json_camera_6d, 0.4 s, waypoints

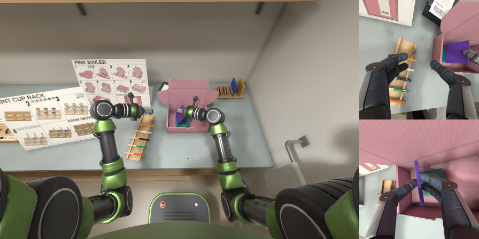R 21 -43 844, -32 -8 94, 92 20 33, 3, tips 0 -10 145, 12 9 147, -12 10 146. L -182 -30 765, 18 6 98, 98 -12 -17, 45, tips 0 32 145, 12 -31 146, -12 -30 146. Base. Head 0 58. Camera 800, 0 -53 -85
{"right": {"position": [0.021, -0.043, 0.844], "rotation": [0.217, -0.976, -0.009, 0.921, 0.202, 0.332], "gripper": 0.003, "thumb": [0.000, -0.010, 0.145], "index": [0.012, 0.009, 0.147], "middle": [-0.012, 0.010, 0.146]}, "left": {"position": [-0.182, -0.030, 0.765], "rotation": [-0.107, -0.991, 0.077, 0.977, -0.119, -0.174], "gripper": 0.045, "thumb": [0.000, 0.032, 0.145], "index": [0.012, -0.031, 0.146], "middle": [-0.012, -0.030, 0.146]}, "base": [0.000, 0.000, 0.000], "head": [-0.001, 1.012]}

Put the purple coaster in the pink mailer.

{"right": {"position": [0.024, -0.033, 0.861], "rotation": [0.241, -0.970, -0.011, 0.907, 0.222, 0.357], "gripper": 0.000, "thumb": [0.000, 0.001, 0.140], "index": [0.012, 0.000, 0.143], "middle": [-0.012, 0.002, 0.143]}, "left": {"position": [-0.183, -0.030, 0.766], "rotation": [-0.107, -0.991, 0.077, 0.978, -0.119, -0.174], "gripper": 0.045, "thumb": [0.000, 0.032, 0.145], "index": [0.012, -0.031, 0.146], "middle": [-0.012, -0.031, 0.146]}, "base": [0.000, 0.000, 0.000], "head": [0.000, 1.012]}
